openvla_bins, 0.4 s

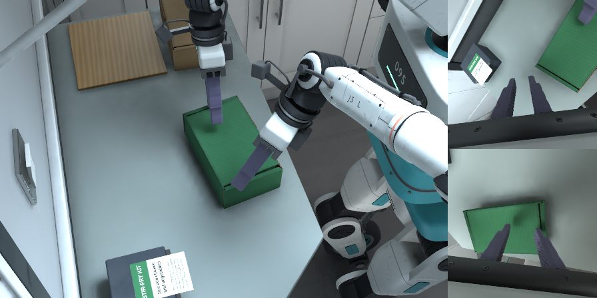R -19 -84 1182, 7 77 64, -13 -63 77, 53. L 36 50 1015, -44 64 63, 39 -49 78, 28. Base. Camera 1931, 0 -59 -81

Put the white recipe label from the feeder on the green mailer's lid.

129 127 128 110 121 113 70 118 155 113 89 138 172 70 128 128 128
